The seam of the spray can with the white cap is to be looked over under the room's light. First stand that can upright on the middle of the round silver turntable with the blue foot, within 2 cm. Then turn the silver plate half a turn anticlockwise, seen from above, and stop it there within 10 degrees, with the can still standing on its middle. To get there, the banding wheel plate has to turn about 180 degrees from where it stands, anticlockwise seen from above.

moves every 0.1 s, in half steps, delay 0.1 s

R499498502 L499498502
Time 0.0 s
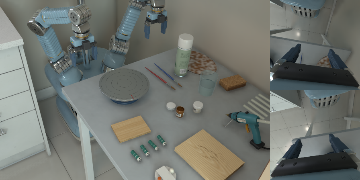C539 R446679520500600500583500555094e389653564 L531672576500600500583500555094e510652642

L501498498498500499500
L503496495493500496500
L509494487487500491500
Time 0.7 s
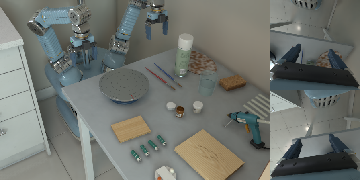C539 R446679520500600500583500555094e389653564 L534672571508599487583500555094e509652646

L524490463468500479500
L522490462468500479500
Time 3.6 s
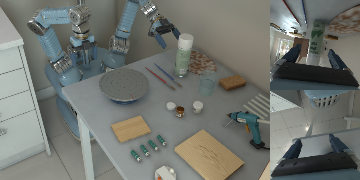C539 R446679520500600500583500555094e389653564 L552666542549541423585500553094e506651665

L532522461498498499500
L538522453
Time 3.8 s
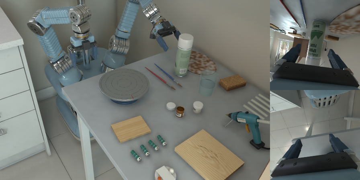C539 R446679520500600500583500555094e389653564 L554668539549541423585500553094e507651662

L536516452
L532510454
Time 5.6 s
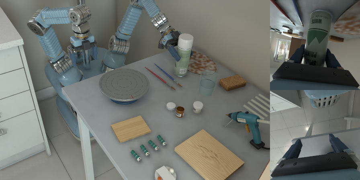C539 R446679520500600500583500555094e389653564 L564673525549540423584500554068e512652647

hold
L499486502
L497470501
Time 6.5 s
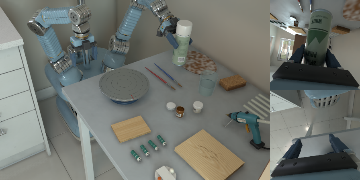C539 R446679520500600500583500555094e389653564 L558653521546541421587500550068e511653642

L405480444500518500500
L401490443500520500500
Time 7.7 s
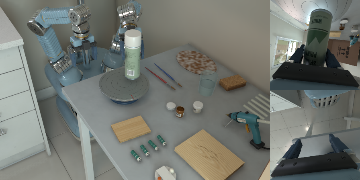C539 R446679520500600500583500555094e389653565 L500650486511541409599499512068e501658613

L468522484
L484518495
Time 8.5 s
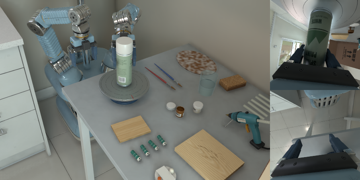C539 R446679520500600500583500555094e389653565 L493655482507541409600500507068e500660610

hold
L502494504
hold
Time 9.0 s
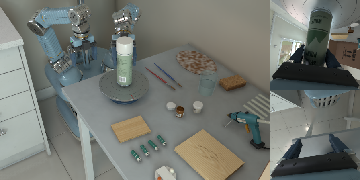C539 R446679520500600500583500555094e389653565 L494655483507541409600500507068e500660610

hold
L497498501
L494502501
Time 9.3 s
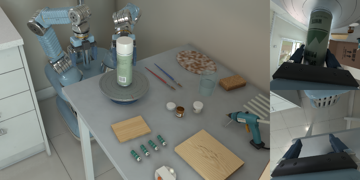C539 R446679520500600500583500555094e389653565 L494655483507541409600500507068e500660610

L494506501
L499508502
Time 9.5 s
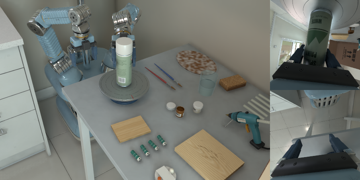C539 R446679520500600500583500555094e389653565 L493656482507541409600500507068e499660610

L501508503
L501496503
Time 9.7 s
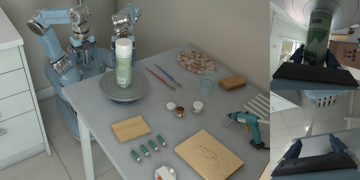C539 R446679520500600500583500555094e389653565 L493657482507540409600500507068e500659611

hold
hold
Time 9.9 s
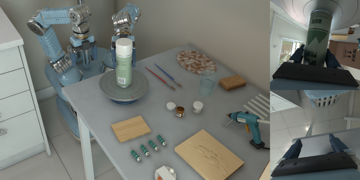C539 R446679520500600500583500555094e389653564 L493657482507541409600500507068e500659611

hold
hold
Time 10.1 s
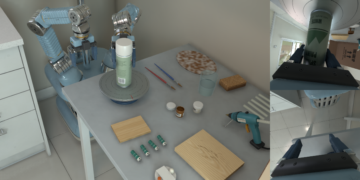C539 R446679520500600500583500555094e389653564 L493657482507541409600500507068e500659611

hold
L499496502500500500526
hold
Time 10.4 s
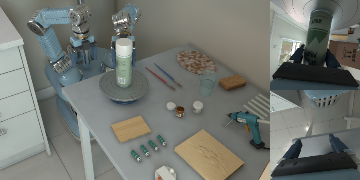C539 R446679520500600500583500555094e389653564 L493657482507541409600500507068e500659611

hold
L501498503
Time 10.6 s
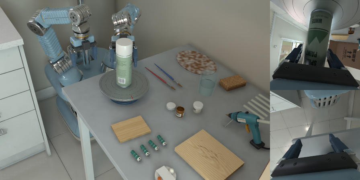C539 R446679520500600500583500555094e389653565 L493657482507541409600500507089e499660610

R501496503500500500460
R501496503500500500460 L501496513
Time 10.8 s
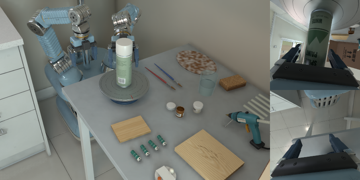C539 R446679520500600500583500555094e389653565 L493657482507541409600500507094e499660610

R501498503500500500460 L500494526
R499498502500500500460 L496488550
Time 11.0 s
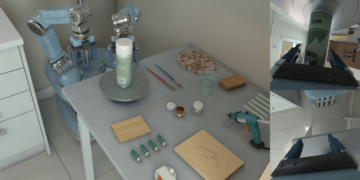C539 R446679520500600500583500555079e389653564 L493657483507541409600500507094e500659611

R499496502500500500460 L495486571
R501496503500500500460 L499484580500496500500
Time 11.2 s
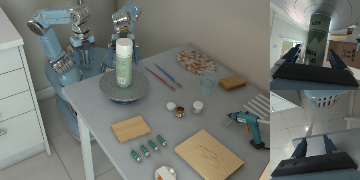C539 R446679520500600501583500555050e389653564 L493656487507541409600500507094e500657616

R502498501498500499465 L506484575500490500500
R513498499497502498500 L526480574500484500500
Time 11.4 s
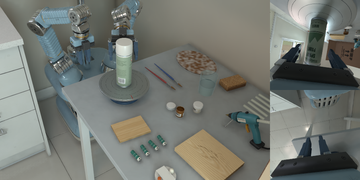C539 R446679520500600501583500555021e389653564 L492655495508540409600500508094e501654624

R527496496493502496500 L553474577502478501500
R556492494485504493500 L573470575502476501500
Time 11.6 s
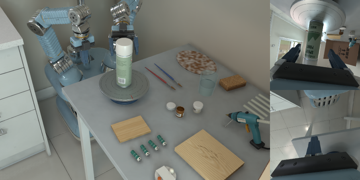C539 R447679519501600500584499555000e389653564 L494653502512540409599500513094e501652631

R583486489479508489500 L583470570502478501500
R606480487475510484500 L591470566500480500500
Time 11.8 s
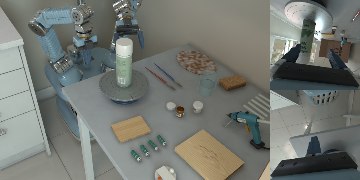C539 R452679519503600496584500554000e391653563 L501651510520541411598500522094e502650638

R614476485475510484500 L593470562501482498500
R616474482473510483500 L591468561501482498500
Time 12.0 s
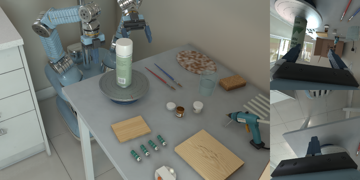C539 R462677517508599487586500551000e396654562 L511648517526541412596500528094e503650643

R617474480472508484500 L590468560500482500500
R616478475470508483500 L585470557500484500500
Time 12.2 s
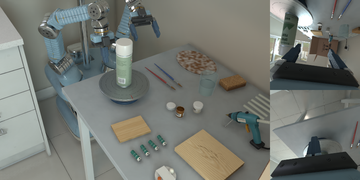C539 R474675515512597478588500548000e404655560 L520645523531541414594500534094e505650648

R615486469471508486500 L579476551500486500500
R607498459471508486500 L566478545500488500500
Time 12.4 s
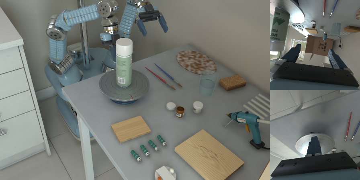C539 R486672513516593468589500545000e413657559 L529642529536541416592500540094e505650651

R597510456471506486500 L553482536500490500500
R574516455474504488500 L535486527501492498500
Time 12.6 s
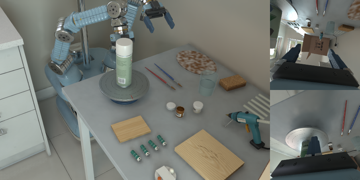C539 R498672509519589459590500543000e422659559 L537640533540541418590500544094e506650654

R555520459480504490500 L521490516501494498500
R534518469487502494500 L509492508
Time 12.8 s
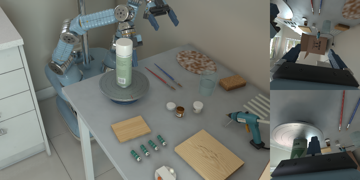C539 R506674504522584451591500541000e427661559 L541639536542541419589500546094e506651655

R519512481492502497500
R508504491
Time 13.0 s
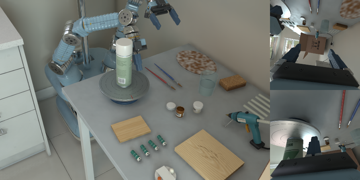C539 R511677501523581447592500540000e429663558 L542639537543541420588499547094e506651655

R502500497498500499500
hold
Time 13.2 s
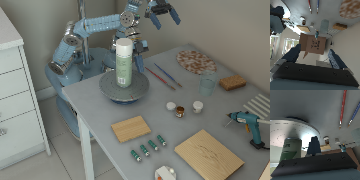C539 R512678500523580445592501539000e430663558 L543638537543541420588499547094e506651655

hold
L497498501
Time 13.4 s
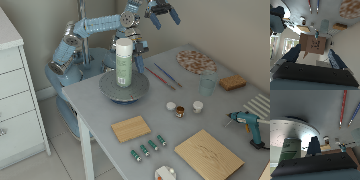C539 R512678500523580445592500540000e430663558 L542638537543541420588499547094e506651655

hold
hold
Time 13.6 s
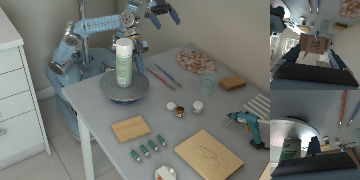C539 R512678500523580445592500540000e430663558 L542639537543541420588499547094e506651655

R496494502 L496498500
hold
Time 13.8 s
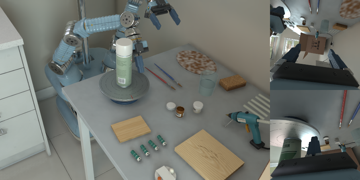C539 R512678500523580445592500540000e430663558 L542639537543541420588499547094e506651655

hold
L497496501
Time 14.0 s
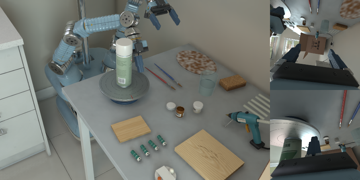C539 R512677500524580445592500540000e429663558 L542639537543541420588499547094e506651655

hold
hold
R497512501498500499500
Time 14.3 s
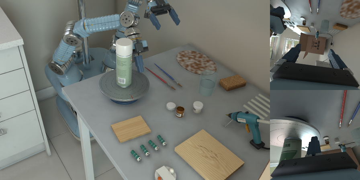C539 R512677500523580445592500540000e429663558 L542639537543541420588499547094e506651655

R496524500
R491518503501498498500
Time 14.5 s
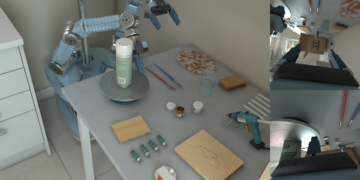C539 R512679500524580444592500540000e428662558 L542639537543541420588499547094e506651655

R488504511501496498500
R479504518500494500500
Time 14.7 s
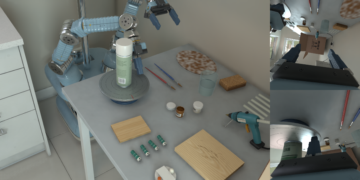C539 R511680500525580445591499541000e426661558 L542639537543541420588499547094e506650655

R468504524500490500500
R454504527502486501500
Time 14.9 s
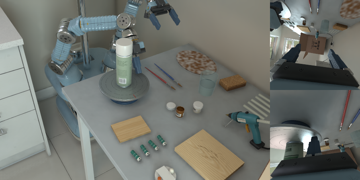C539 R509680502526579445590499543000e422660558 L542639537543541420588499547094e506650655

R442504527502484501500
R434504522501482503500
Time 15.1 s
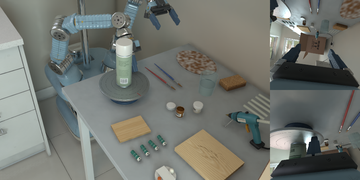C539 R504680505530579447588499548000e415657559 L542639537543541420588499547094e506650655

R430504512501482503500
R428504501502482501500
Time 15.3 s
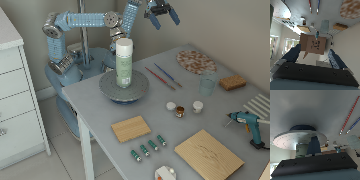C539 R497680507533579448585500553000e407655561 L542639537543541420588499547094e506651655

R430504491502482501500
R432504480502482501500
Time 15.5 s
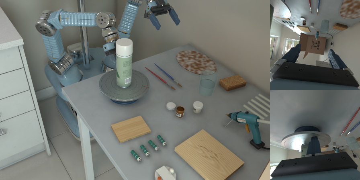C539 R490680507536579451581499558000e398653564 L542639537543541420588499547094e506651655

R438504470502482501500
R442504460502484501500
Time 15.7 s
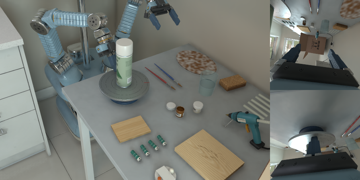C539 R484680505539579453577499563000e392652566 L542639537543541420588499547094e506651655

R448504452501484503500
R456504443501482503500
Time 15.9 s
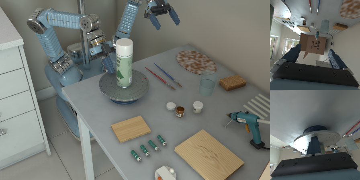C539 R478680500542579455573499568000e388652567 L542639537543541420588499547094e506651655

R466504438501482503500
R478504431502482501500
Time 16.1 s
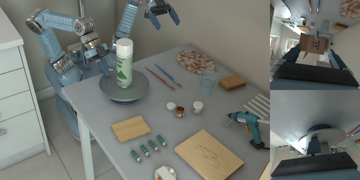C539 R474680494544579458569500573000e386652566 L542639537543541420588499547094e506651655

R488504430502482501500
R499504431500482500500
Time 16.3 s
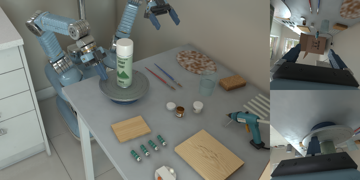C539 R473680488547579461564499577000e387653563 L542639537543541420588499547094e506651655

R510504433499484502500
R517504440499484502500
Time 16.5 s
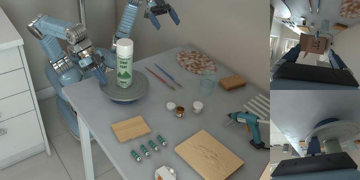C539 R473680481550579464559499581000e390655559 L542639537543541420588499547094e506651655

R522504450499486502500
R521504464502490501500
